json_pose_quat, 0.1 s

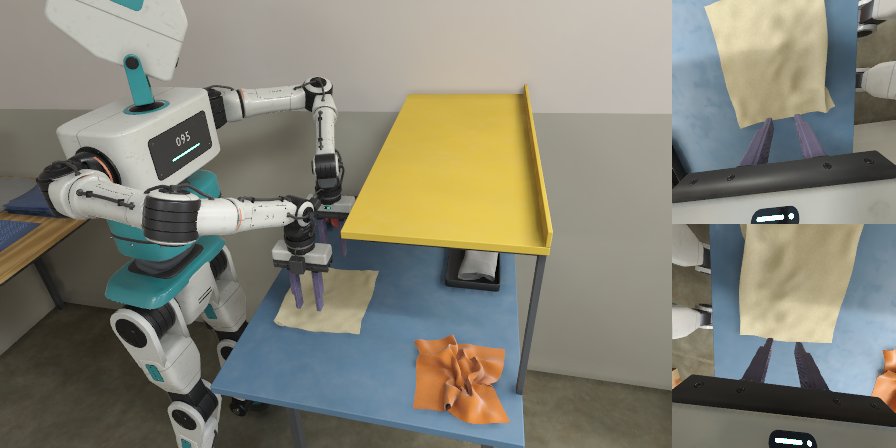R 435 -38 80, 0 0 -100, 99 10 0, 40. L 411 186 80, 0 0 -100, -99 -11 0, 40. Base. Camera 887 -815 841, -36 77 -52, 92 37 -9
{"right": {"position": [0.435, -0.038, 0.080], "rotation": [0.001, -0.670, -0.742, 0.000], "gripper": 0.040}, "left": {"position": [0.411, 0.186, 0.080], "rotation": [0.001, 0.745, -0.667, 0.000], "gripper": 0.040}, "base": [0.000, 0.000, 0.000]}

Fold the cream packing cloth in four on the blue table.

{"right": {"position": [0.431, -0.037, 0.062], "rotation": [0.001, -0.667, -0.745, 0.000]}, "left": {"position": [0.405, 0.184, 0.062], "rotation": [-0.002, 0.748, -0.664, -0.003]}}
